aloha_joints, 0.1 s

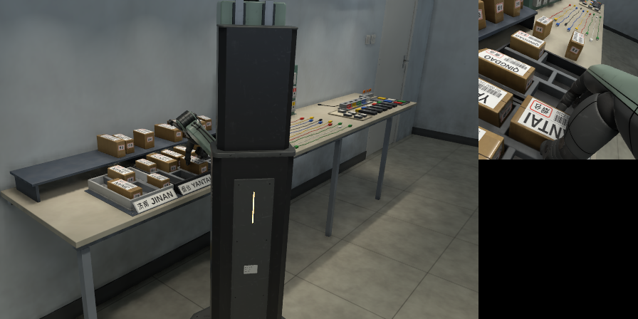R joints -42 -9 128 -38 -101 83, 439 159 10, 21 19 -96, 66 -75 -1, 34, tips 19 19 149, 19 91 150, 8 54 76, -14 51 67. Torso joints 673. Base. Camera -1389 237 666, 93 -14 -34, -14 -99 3
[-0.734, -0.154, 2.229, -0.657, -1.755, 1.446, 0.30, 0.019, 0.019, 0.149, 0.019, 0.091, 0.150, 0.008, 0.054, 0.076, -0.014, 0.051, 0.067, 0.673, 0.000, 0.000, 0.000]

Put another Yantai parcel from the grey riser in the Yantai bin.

[-0.731, -0.146, 2.196, -0.650, -1.750, 1.449, 0.17, 0.020, 0.030, 0.148, 0.020, 0.081, 0.148, 0.008, 0.054, 0.076, -0.014, 0.051, 0.067, 0.673, 0.000, 0.000, 0.000]
